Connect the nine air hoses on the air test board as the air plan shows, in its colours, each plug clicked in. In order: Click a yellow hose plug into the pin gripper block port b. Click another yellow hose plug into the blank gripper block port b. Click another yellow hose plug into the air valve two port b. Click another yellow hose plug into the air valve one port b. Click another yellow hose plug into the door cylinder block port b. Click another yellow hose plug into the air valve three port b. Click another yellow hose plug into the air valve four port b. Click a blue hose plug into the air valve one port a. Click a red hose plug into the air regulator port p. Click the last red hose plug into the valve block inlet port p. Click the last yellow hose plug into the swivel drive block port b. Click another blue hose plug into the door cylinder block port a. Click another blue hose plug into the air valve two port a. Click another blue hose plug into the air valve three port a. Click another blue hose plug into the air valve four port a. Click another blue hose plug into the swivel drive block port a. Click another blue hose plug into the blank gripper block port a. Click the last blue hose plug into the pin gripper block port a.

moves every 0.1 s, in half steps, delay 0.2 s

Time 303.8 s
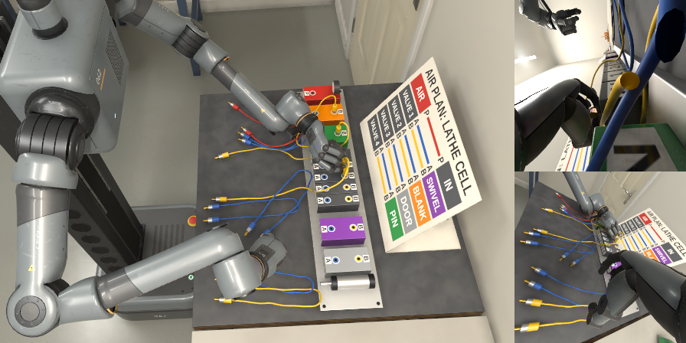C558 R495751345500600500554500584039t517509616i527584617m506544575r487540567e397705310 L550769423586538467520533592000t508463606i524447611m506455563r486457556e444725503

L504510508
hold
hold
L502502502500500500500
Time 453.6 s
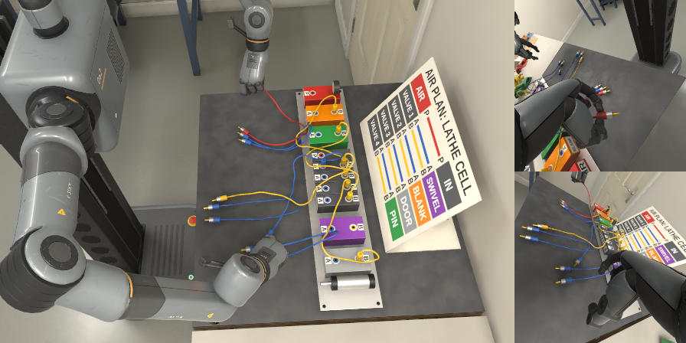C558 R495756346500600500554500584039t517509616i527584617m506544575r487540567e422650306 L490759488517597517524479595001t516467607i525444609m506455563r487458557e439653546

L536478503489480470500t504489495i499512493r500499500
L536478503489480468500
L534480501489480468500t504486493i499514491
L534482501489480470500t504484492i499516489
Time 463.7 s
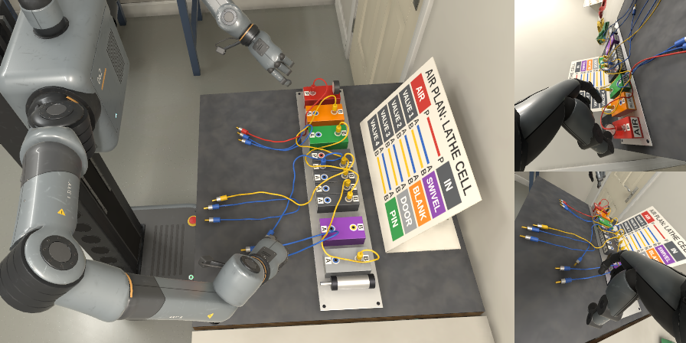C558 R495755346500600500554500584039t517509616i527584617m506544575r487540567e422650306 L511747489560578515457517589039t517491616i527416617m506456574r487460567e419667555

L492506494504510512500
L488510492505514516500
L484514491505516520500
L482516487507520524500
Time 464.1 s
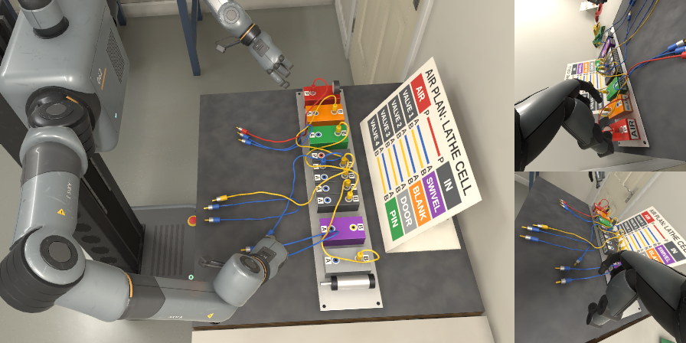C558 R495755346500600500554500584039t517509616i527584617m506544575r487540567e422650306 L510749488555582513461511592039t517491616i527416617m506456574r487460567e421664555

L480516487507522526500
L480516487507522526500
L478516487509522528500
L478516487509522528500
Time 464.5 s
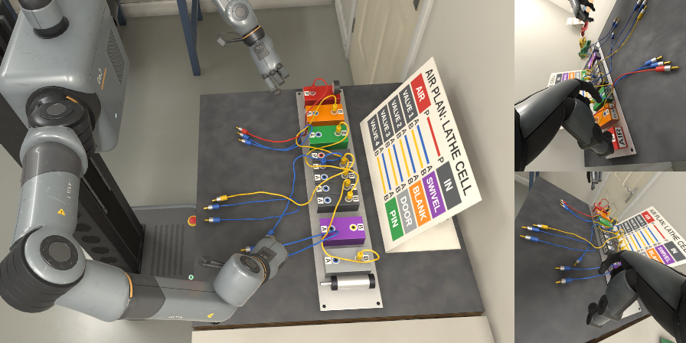C558 R495756346500600500554500584039t517509616i527584617m506544575r487540567e422650306 L505753484542590510475501597039t517491616i527416617m506456574r487460567e429657552

L480518489509522528500
L480518487509522528500
L480516487509522528500e541500477
L480518487507522526500e539506477
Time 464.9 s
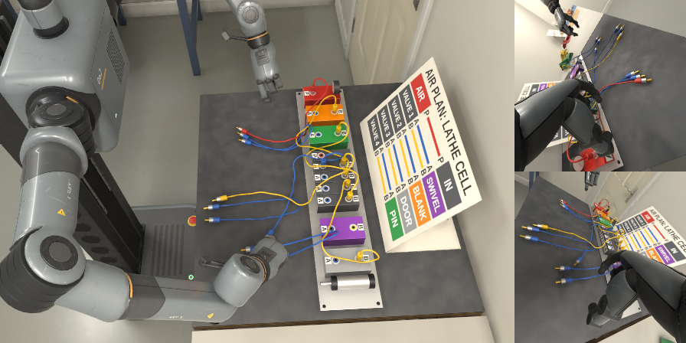C558 R495755346500600500554500584039t517509616i527584617m506544575r487540567e422650306 L500757482524596510493491599039t517491616i527416617m506456574r487460567e439653546

L480518487507522526500e543508473
L480516487509522526500
L477518485509522528500
L477520485509520528500
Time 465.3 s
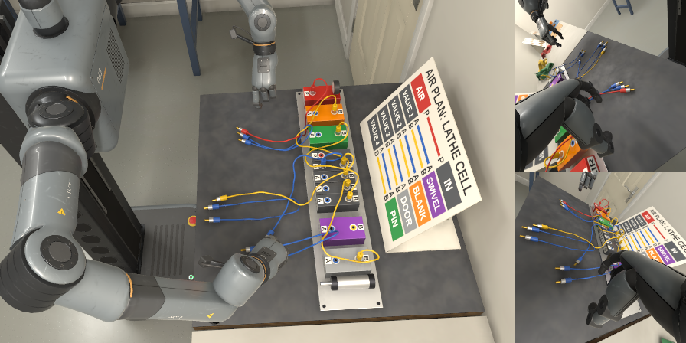C558 R495755346500600500554500584039t517509616i527584617m506544575r487540567e422650306 L494761479507599514512486598039t517491616i527416617m506456574r487460567e448654541

L480520487509520526500
L482520487507522526500
L482522487507522526500
L482524489509522526500
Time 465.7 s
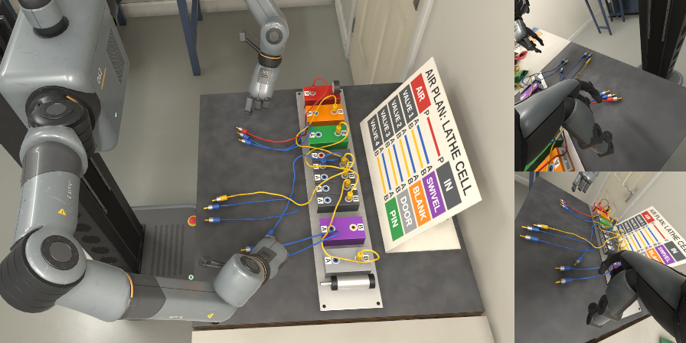C558 R495756346500600500554500584039t517509616i527584617m506544575r487540567e422650306 L489765476490598520531484594039t517491616i527416617m506456574r487460567e457658532

L482524489509522526500
L484524489509522526500
L484526491507522526500
L482528491507518522500
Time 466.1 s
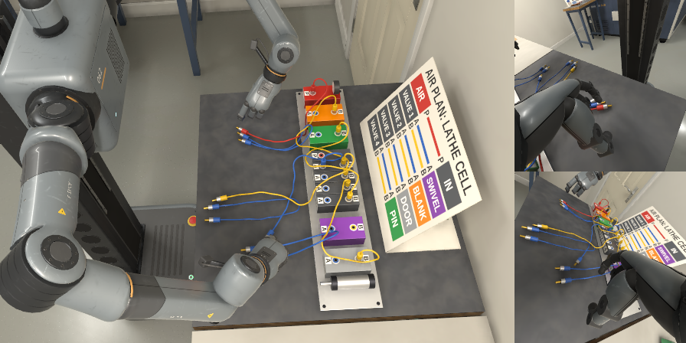C558 R495755346500600500554500584039t517509616i527584617m506544575r487540567e422650306 L485770474475593529549486586039t517491616i527416617m506456574r487460567e465664522

L484528491504512514500
L486528492502506506500e504534488
L488524494e498528500
L492514496
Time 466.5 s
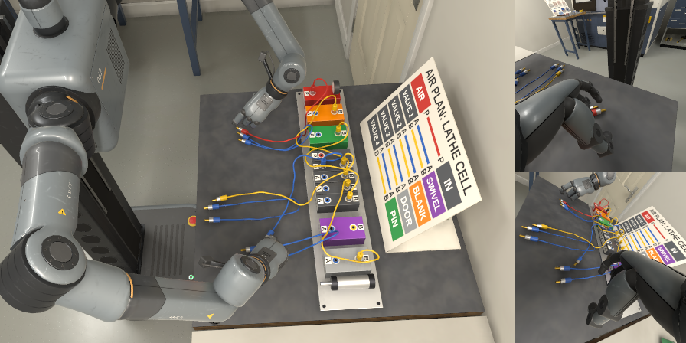C558 R495756346500600500554500584039t517509616i527584617m506544575r487540567e422650306 L481776472468588534559490580039t517491616i527416617m506456574r487460567e469672515

L498504498
hold
hold
L500508498500506500500
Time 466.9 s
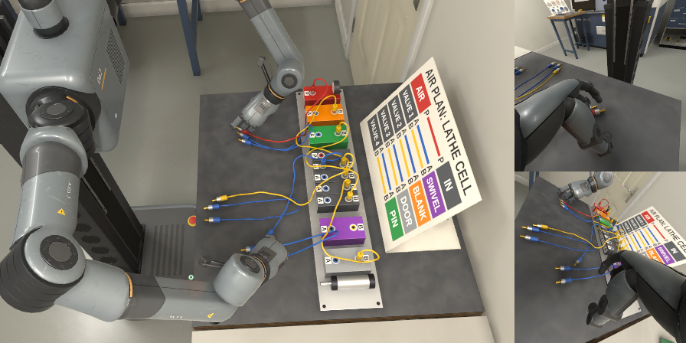C558 R495755346500600500554500584039t517509616i527584617m506544575r487540567e422650306 L480778471468588535559490580039t517491616i527416617m506456574r487460567e468674515

L498514498500512500500
L498520500500510500500
L498520502
L500516504
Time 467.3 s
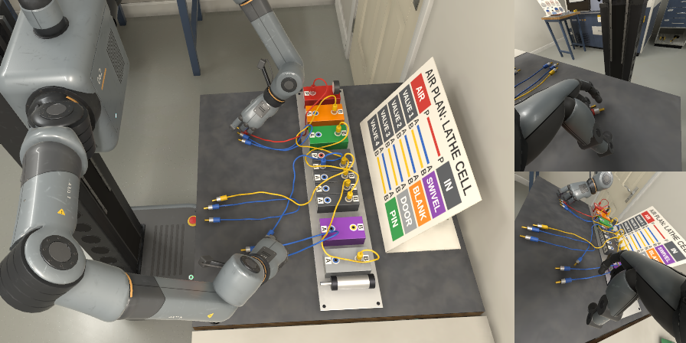C558 R495755346500600500554500584039t517509616i527584617m506544575r487540567e422650306 L480781471470588536563490577039t517491616i527416617m506456574r487460567e469676513

L504510506
L508506510
L512502514
L515500516
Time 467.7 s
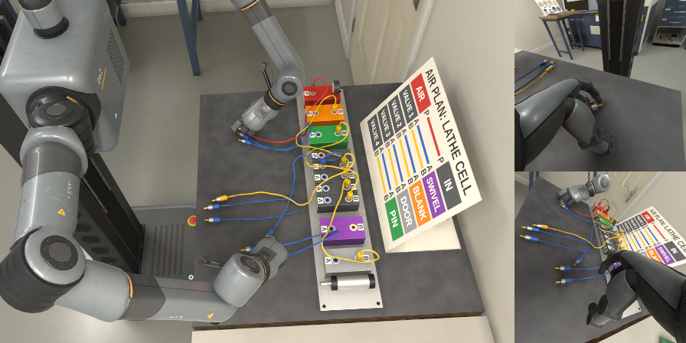C558 R495755346500600500554500584039t517509616i527584617m506544575r487540567e422650306 L481783473470588536564490577039t517491616i527416617m506456574r487460567e469678512

L516500513
L514500510
L512500506
L508500496
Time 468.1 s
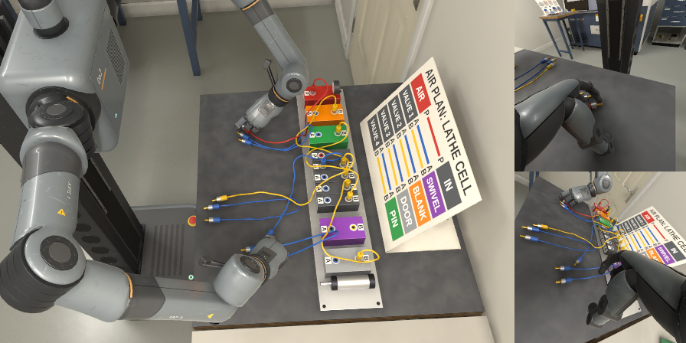C558 R495755346500600500554500584039t517509616i527584617m506544575r487540567e422650306 L484783475470588536563490577039t517491616i527416617m506456574r487460567e469679512

L504498488
L501498484
L503500484
L502500490
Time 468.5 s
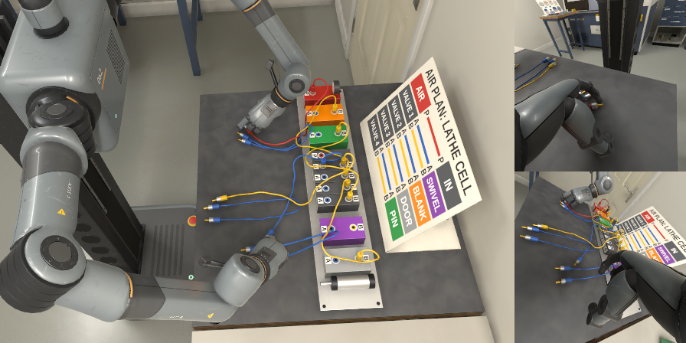C558 R495755346500600500554500584039t517509616i527584617m506544575r487540567e422650306 L485783473470588536564490577039t517491616i527416617m506456574r487460567e469680510

hold
hold
hold
hold
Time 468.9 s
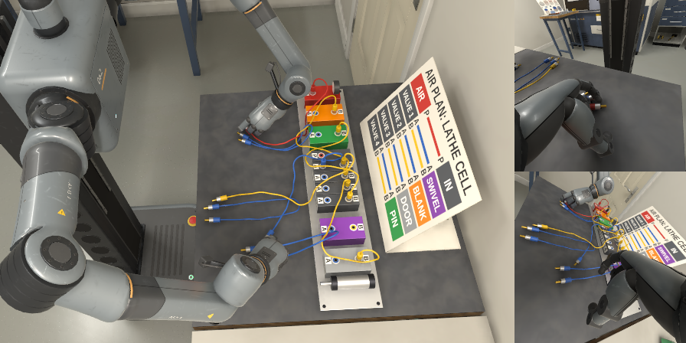C558 R495755346500600500554500584039t517509616i527584617m506544575r487540567e422650306 L485783472470588536563490577039t517491616i527416617m506456574r487460567e470680510

hold
hold
L508500500500510500500
L516500499500520500500
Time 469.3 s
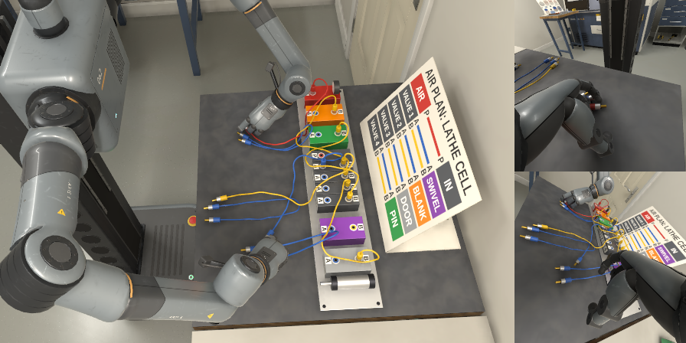C558 R495755346500600500554500584039t517509616i527584617m506544575r487540567e422650306 L485783472470588536564490577039t517491616i527416617m506456574r487460567e470680510

L520500497500524500500
R500500500 L518500497500524500500
L516500493500524500500
L510500490500524500500
